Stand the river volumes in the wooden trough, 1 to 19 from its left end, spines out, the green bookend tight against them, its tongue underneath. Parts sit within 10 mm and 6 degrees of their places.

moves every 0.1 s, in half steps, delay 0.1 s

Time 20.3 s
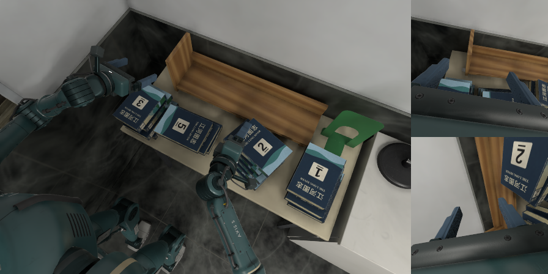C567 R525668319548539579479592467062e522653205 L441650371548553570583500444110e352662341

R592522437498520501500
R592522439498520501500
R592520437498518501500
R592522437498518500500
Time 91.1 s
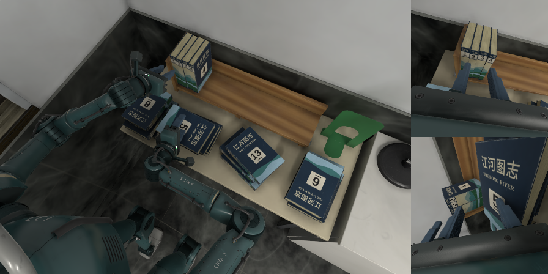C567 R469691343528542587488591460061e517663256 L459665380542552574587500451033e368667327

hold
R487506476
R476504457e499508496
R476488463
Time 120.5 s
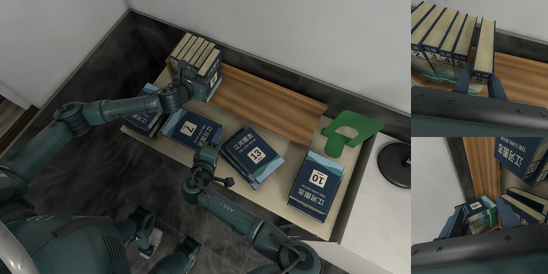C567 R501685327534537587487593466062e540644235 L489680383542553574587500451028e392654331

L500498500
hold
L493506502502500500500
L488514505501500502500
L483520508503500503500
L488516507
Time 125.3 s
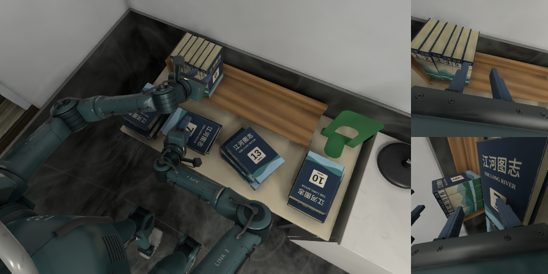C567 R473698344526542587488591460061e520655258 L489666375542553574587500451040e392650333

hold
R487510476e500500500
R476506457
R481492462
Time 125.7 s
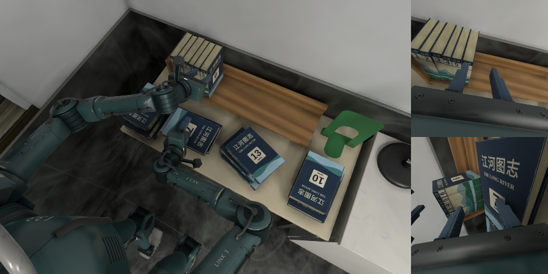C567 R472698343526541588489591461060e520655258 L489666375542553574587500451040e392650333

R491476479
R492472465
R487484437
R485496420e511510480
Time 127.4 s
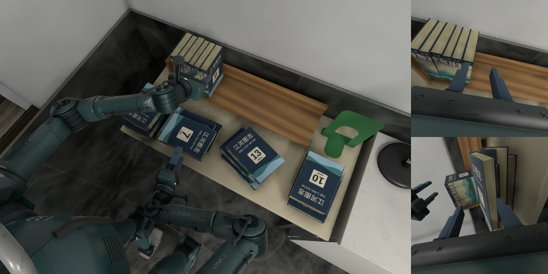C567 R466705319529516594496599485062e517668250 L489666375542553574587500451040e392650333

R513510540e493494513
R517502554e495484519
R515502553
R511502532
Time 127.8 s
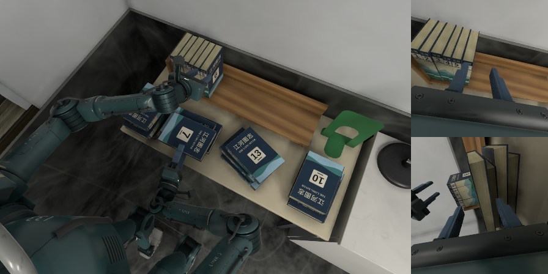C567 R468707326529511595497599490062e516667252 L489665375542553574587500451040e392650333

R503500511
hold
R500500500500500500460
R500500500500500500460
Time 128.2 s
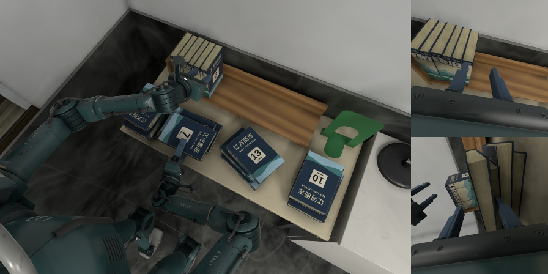C567 R469707330529511595497599490061e515667253 L489666375542553574587500451040e392650333

R500500500500500500460
R500500500500500500460
R500498500500500500460
hold
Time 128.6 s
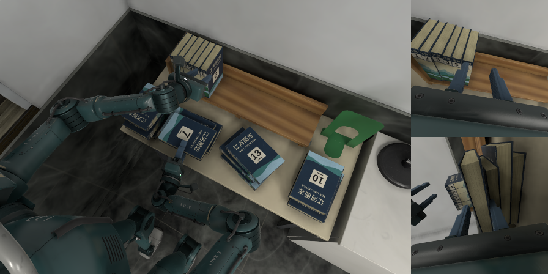C567 R469707330529511595496599490026e515667253 L489666375542553574587500451040e392650333

hold
hold
hold
hold
R504476507
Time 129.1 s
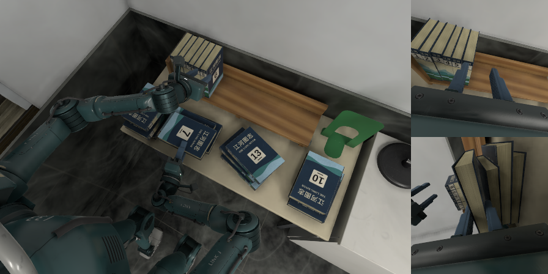C567 R469707330529511595496599490023e515667253 L489666375542553574587500451040e392650333

R512454519500500498500
R528446546512498493500e515468514
R542456562520498485500e506470518
R544460546520496470500e509472513
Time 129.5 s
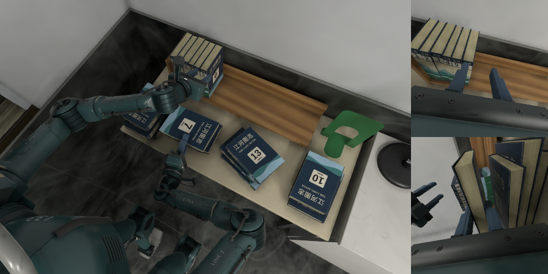C567 R474699338528504596501600495023e518661256 L489666375542553574587500451040e392650333

R540462514515496456500e517470504
R536464488511494447500
R532464479508494444500
R531466477506494442500e534470482
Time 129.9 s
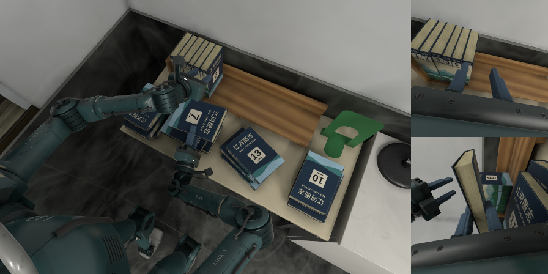C567 R482691338522488597536593504023e523654255 L489666375542553574587500451040e392650333

R531466477508494442500e536480470 L499500498502504500521
R531468477508494442500e539488458 L496496484514518501500
R531470477508494442500e541490451 L491494469528534503500
R529470476508494442500e539486450 L489492462534544504500
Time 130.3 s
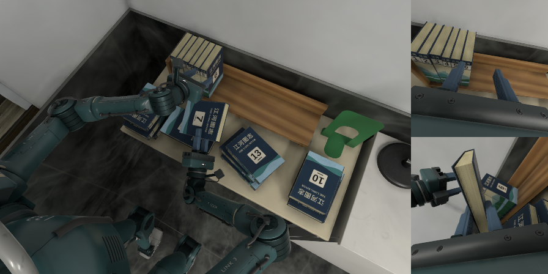C567 R488685333509476597570570511023e531651247 L488665372550546573581506441062e386651334

R529474474508494442500e536488447 L490494458536546505500
R529478474508494442500e535488443 L490494458536546505500
R531482475508494442500e532484446 L488496456536546505500
R529484476508494442500e527482451 L487494455536546505500
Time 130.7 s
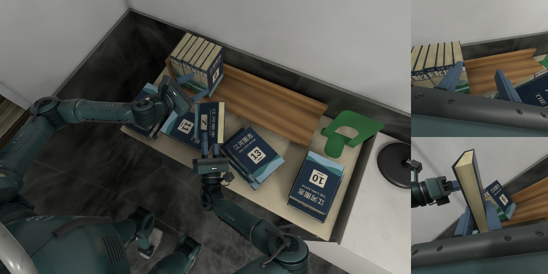C567 R494681328492471595592534518023e539647236 L486664363572531563557526422061e372651336

R529486476506496442500e525478451 L487496453536546505500
R529486476508496442500e522476454 L487496453536546503500
R529486476508494442500e521476452 L487498453536544503500
R531490477508494442500e518476453 L485498453534544504500
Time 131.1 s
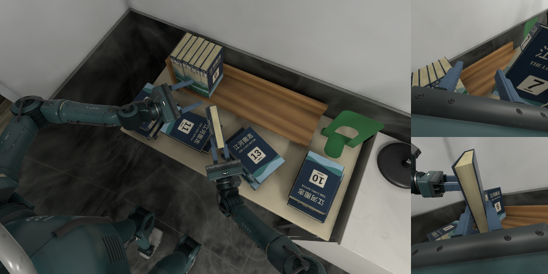C567 R500679323476474593597492523023e544642226 L483663354588519543529549418061e360649335

R531488477508494444500e516474453 L486498451534546504500
R529490474508494444500e514474452 L483498452536546505500
R529490474508494442500 L483500452536546505500
R529492474508494442500e509474455 L483500452536546505500
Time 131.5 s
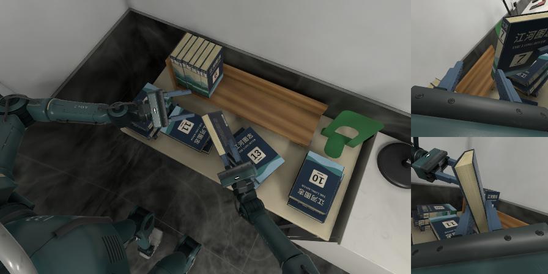C567 R506677318463481591587457526023e547638218 L480663345597515520505567426061e353646335

R531492477508494444500e507476454 L481500452536546505500
R533492477508494444500e505476456 L479502451534546504500
R533492475508494442500e504472460 L479502451534546504500
R533492475508494442500e503466464 L483502452534544504500
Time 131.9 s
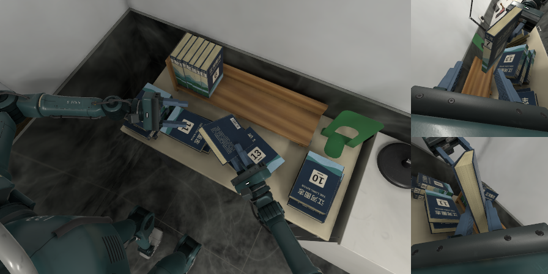C567 R513676313453497588555421527023e548630207 L476663333598517487479584451061e348639335

R531494477507494448500 L491506452532540504500
R520494486504496468500 L518510455524532502500
R508496494503500488500 L541516459516522502500
L537512474508510502500e541508508
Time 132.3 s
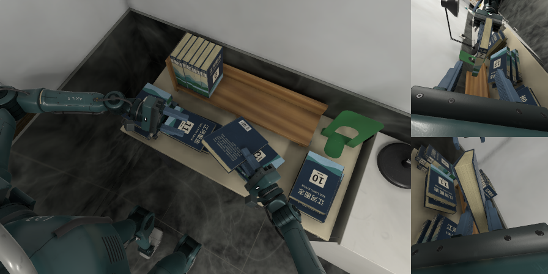C567 R517675309451507587532409526023e549626202 L479665324592523468468591473061e354638337

hold
L500500500500500500500
hold
hold
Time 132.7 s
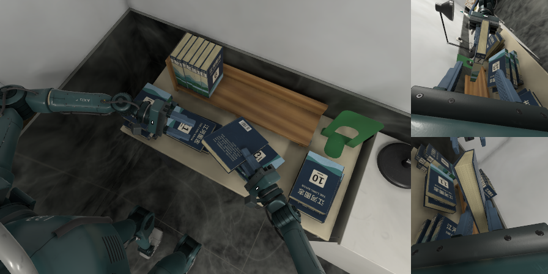C567 R517675309451507587532409526023e549626202 L480666323592524467467591475061e356638338

L527506490498502501500
R500498500 L554512481496504501500
L566516477
L559514480498500500500
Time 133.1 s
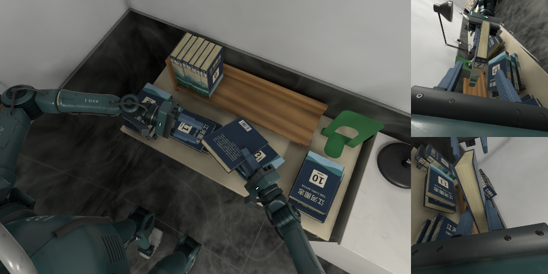C567 R517675309451507587533409526023e549626202 L488667321591524465466590474061e362640338

L552512480
L546512481
L530508487
hold
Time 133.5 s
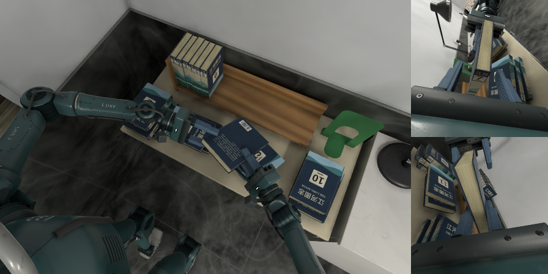C567 R518675309451507587533409526023e549626202 L499670317591523465467590473061e375643338

L500500500
L498500501500500500460
L500500500500500500460
L500500500500500500460
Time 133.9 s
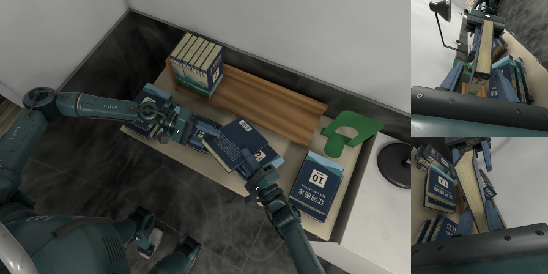C567 R518675309451507587533409526023e549626202 L499670317591523465467590473048e375643338

L500500500500500500460
L500500500500500500460
hold
hold
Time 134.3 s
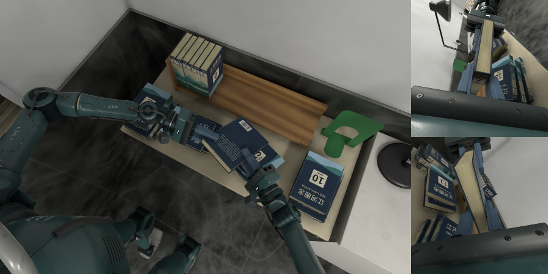C567 R518675309451507587533409526023e549626202 L499670317591523465467590473023e375643338

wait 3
R500500500502500500512
hold
hold
L500494500
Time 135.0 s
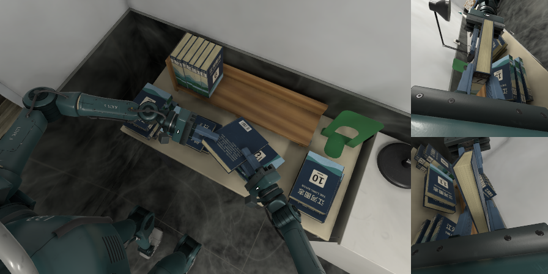C567 R518675310451506587533409525035e549626202 L499671317591524465466590473022e375642338

R505500487500500500527
R517498465
R528496447
R534496440
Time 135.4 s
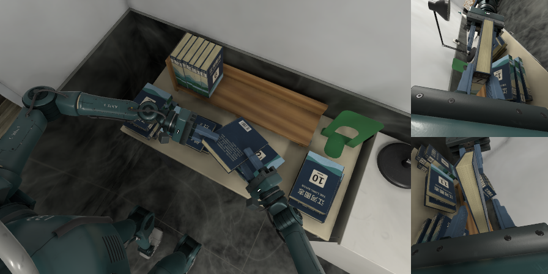C567 R520675305451506587533409525057e548625196 L499670317591524465466590473022e375642338

R523498458499502512500e492504459 L501496513492490498500
R502500490496508534500e497518489 L504492534478472497500
R488502515494514550500e502522517 L504488550468460494500
R482504524494516556500 L503488554465456493500
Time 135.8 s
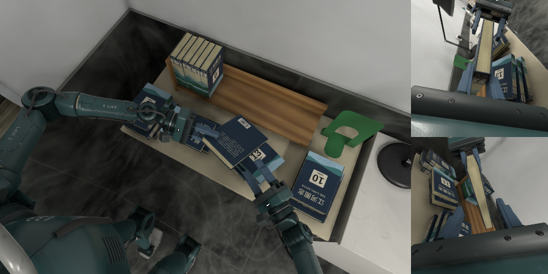C567 R524674299453502588543413525062e547627191 L499670320593522472469588465022e374643338

R484504523495516554500 L503486554467456494500
R486506521494518556500 L503486554467456494500
R487506519494518556500 L502488556467456494500
R485506519495516554500 L503490554465456493500e504522493
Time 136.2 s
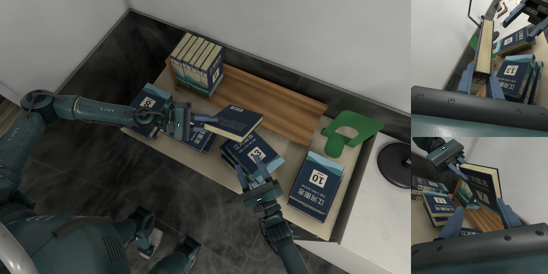C567 R520676304468489594579443520062e548633197 L500668333599515503490574434022e372646337

R484506521495516554500 L503490554465456493500e510522492
R486506521494516556500 L501490554466456496500e514520493
R487508519494518556500 L498490555466454496500e520516495
R487508519495518554500 L497490553467456494500e524514494
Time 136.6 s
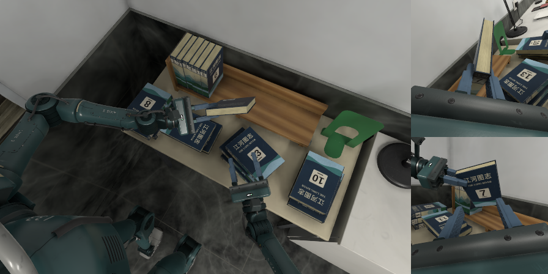C567 R517677308482484597596475513062e547637201 L500667343594517528513558419022e374648337

R487510519495516554500 L497492553467456492500
R487510519496516555500 L497494553467456494500
R487512519494516556500e493524535 L497494553466454496500
R487512519494516556500 L497492553468456494500
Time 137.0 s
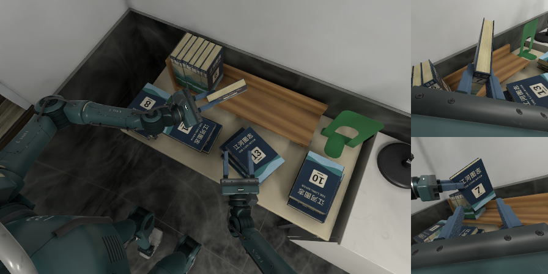C567 R514679312501484599599515501062e546642207 L499666354581526552542536417022e380650335

R485510519495516554500 L495494552468456494500
R485512519495518554500 L494494550468454494500
R485512519495516554500 L495498546468456494500
R485514519494516556500 L493506544470460495500
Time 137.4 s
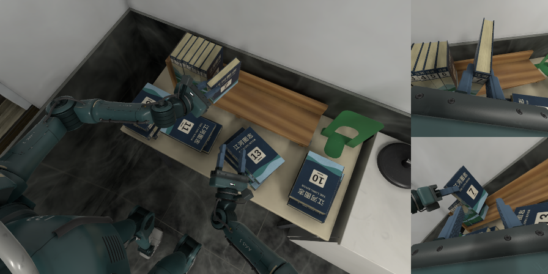C567 R511681316518492598585552488062e545647214 L499665365562539568569516429022e390649334

R483514518494516556500e490516531 L491518543476466496500
R483514518494516556500e487516534 L490530541482474498500
R483514518495516554500e488514532 L488548538488484497500
R482516516495516554500 L487566536494492499500
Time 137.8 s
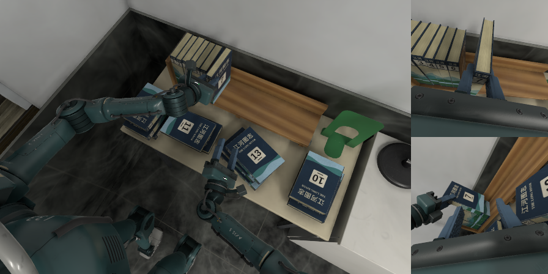C567 R508684321531509595551583476062e542652222 L497670375543553573586501448022e398650331

R481514518494516556500 L489558526
R481514518494516556500 L495528513
R479514517495516554500
R480516515495518554500
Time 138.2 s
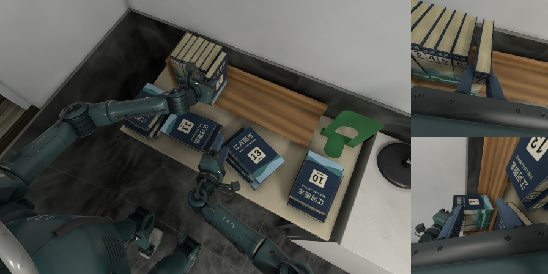C567 R504687324535526590512594468062e539656227 L495680380542554573587500450022e398653330

R483512512495514544500 L500496498502498499500
hold
R498500501
L498498500
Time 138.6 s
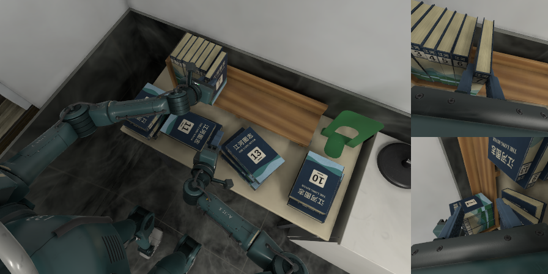C567 R501689326534537586486593466062e537658229 L495680380541554574587500451022e398653330

R500500500500500500500
L495502503
L490512506
L485520509504500501500
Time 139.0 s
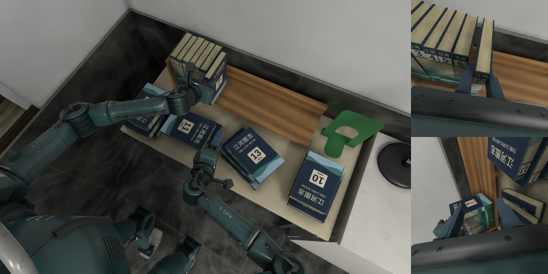C567 R501690326534537586486593466062e537658229 L495680380542554574587500451022e397653330

L483522510506502501500
L486518507
L491514502500500498500
L496510501500498498500
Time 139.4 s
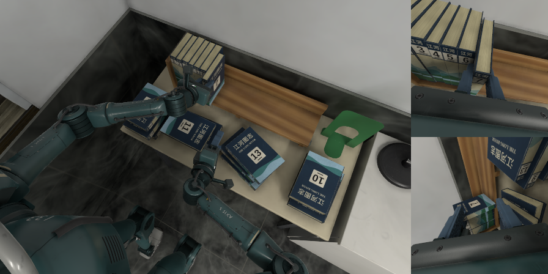C567 R501690326534537586486593466062e537658229 L492684382543552574586500450022e394655330

hold
hold
hold
L497508503498498500512
